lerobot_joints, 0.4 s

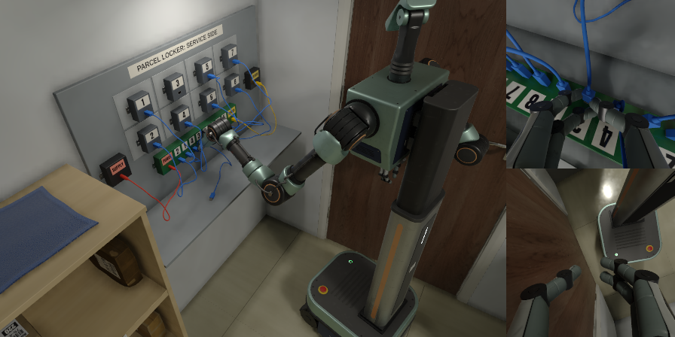R joints -50 5 136 2 -101 -77, 99 -257 780, -25 -4 -97, 14 99 -8, 27, tips 0 -23 145, 12 22 147, -12 21 146. L joints 26 19 92 26 -71 -69, 691 324 993, 73 -11 -68, -19 92 -35, 0, tips 0 7 143, 12 -17 148, -12 4 140. Torso joints 735. Base. Camera -396 1009 1849, 59 -52 -62, -69 -72 -5
{"right_j1.pos": -49.8, "right_j2.pos": 5.4, "right_j3.pos": 136.4, "right_j4.pos": 2.2, "right_j5.pos": -101.1, "right_j6.pos": -77.4, "right_grip.pos": 21, "right_thumb_x.pos": 0.0, "right_thumb_y.pos": -22.5, "right_thumb_z.pos": 145.4, "right_index_x.pos": 11.5, "right_index_y.pos": 22.1, "right_index_z.pos": 146.6, "right_middle_x.pos": -11.5, "right_middle_y.pos": 21.0, "right_middle_z.pos": 146.3, "left_j1.pos": 26.1, "left_j2.pos": 19.4, "left_j3.pos": 92.2, "left_j4.pos": 26.1, "left_j5.pos": -71.2, "left_j6.pos": -68.8, "left_grip.pos": 0, "left_thumb_x.pos": 0.0, "left_thumb_y.pos": 6.8, "left_thumb_z.pos": 142.8, "left_index_x.pos": 11.5, "left_index_y.pos": -16.8, "left_index_z.pos": 147.8, "left_middle_x.pos": -11.5, "left_middle_y.pos": 4.2, "left_middle_z.pos": 140.3, "t1.pos": 735.4, "forward.pos": 0.0, "left.pos": 0.0, "turn_left.pos": 0.0}

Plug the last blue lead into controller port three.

{"right_j1.pos": -49.2, "right_j2.pos": 5.2, "right_j3.pos": 136.1, "right_j4.pos": 2.0, "right_j5.pos": -101.6, "right_j6.pos": -77.6, "right_grip.pos": 21, "right_thumb_x.pos": 0.0, "right_thumb_y.pos": -22.6, "right_thumb_z.pos": 145.4, "right_index_x.pos": 11.5, "right_index_y.pos": 22.4, "right_index_z.pos": 146.9, "right_middle_x.pos": -11.5, "right_middle_y.pos": 20.7, "right_middle_z.pos": 146.2, "left_j1.pos": 28.5, "left_j2.pos": 18.6, "left_j3.pos": 87.4, "left_j4.pos": 25.9, "left_j5.pos": -69.0, "left_j6.pos": -70.8, "left_grip.pos": 0, "left_thumb_x.pos": 0.0, "left_thumb_y.pos": -22.0, "left_thumb_z.pos": 123.6, "left_index_x.pos": 11.5, "left_index_y.pos": 17.7, "left_index_z.pos": 130.7, "left_middle_x.pos": -11.5, "left_middle_y.pos": 15.3, "left_middle_z.pos": 133.6, "t1.pos": 735.3, "forward.pos": -0.1, "left.pos": 0.0, "turn_left.pos": 0.0}
